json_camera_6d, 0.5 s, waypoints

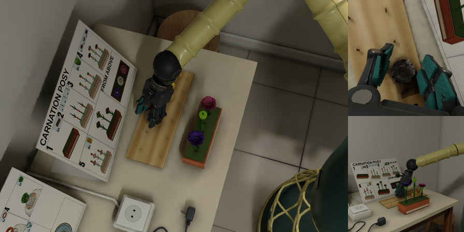R -82 -5 1469, -28 62 73, -67 -68 32, 56. Base. Camera 1382, -4 -40 -92
{"arm": {"position": [-0.082, -0.005, 1.469], "rotation": [-0.693, 0.399, -0.600, -0.665, -0.675, 0.319], "gripper": 0.056}, "base": [0.000, 0.000, 0.000]}

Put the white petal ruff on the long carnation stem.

{"arm": {"position": [-0.083, -0.004, 1.469], "rotation": [-0.693, 0.398, -0.601, -0.665, -0.676, 0.319], "gripper": 0.034}, "base": [0.000, 0.000, 0.000]}
